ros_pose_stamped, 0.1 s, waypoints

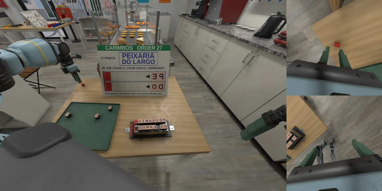R 400 -220 215, 0 0 -100, 0 -100 0, 110. L 518 665 54, 0 0 -100, -21 -98 0, 30. Base. Camera 208 33 449, 64 29 -71, 41 -91 0
right_pose: {position: {x: 0.4001, y: -0.2195, z: 0.2145}, orientation: {x: 1.000, y: 0.000, z: -0.001, w: 0.001}}
right_gripper: {position: 0.1100}
left_pose: {position: {x: 0.5176, y: 0.6649, z: 0.0537}, orientation: {x: 0.994, y: -0.105, z: 0.003, w: 0.001}}
left_gripper: {position: 0.0301}
base: {forward: 0.0000, left: 0.0000, turn_left: 0.000}

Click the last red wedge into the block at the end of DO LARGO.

right_pose: {position: {x: 0.4008, y: -0.2191, z: 0.2146}, orientation: {x: 1.000, y: 0.000, z: 0.000, w: 0.000}}
left_pose: {position: {x: 0.5199, y: 0.6595, z: 0.0497}, orientation: {x: 0.994, y: -0.105, z: 0.003, w: 0.001}}
base: {forward: 0.0002, left: 0.0007, turn_left: 0.000}
